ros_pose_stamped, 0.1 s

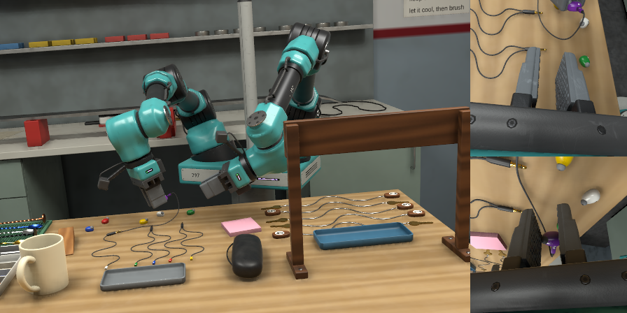R 779 65 59, -16 24 -96, -60 -79 -10, 20. L 752 199 90, 31 -84 -43, -94 -35 0, 20. Camera 1865 781 466, -89 -40 -23, -40 91 -7
right_pose: {position: {x: 0.7788, y: 0.0649, z: 0.0591}, orientation: {x: -0.939, y: 0.311, z: 0.113, w: 0.092}}
right_gripper: {position: 0.0200}
left_pose: {position: {x: 0.7521, y: 0.1989, z: 0.0896}, orientation: {x: 0.695, y: -0.484, z: 0.438, w: 0.303}}
left_gripper: {position: 0.0198}

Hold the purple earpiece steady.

right_pose: {position: {x: 0.7797, y: 0.0685, z: 0.0544}, orientation: {x: -0.961, y: 0.266, z: 0.058, w: 0.055}}
right_gripper: {position: 0.0000}
left_pose: {position: {x: 0.7520, y: 0.1983, z: 0.0897}, orientation: {x: 0.695, y: -0.484, z: 0.438, w: 0.302}}
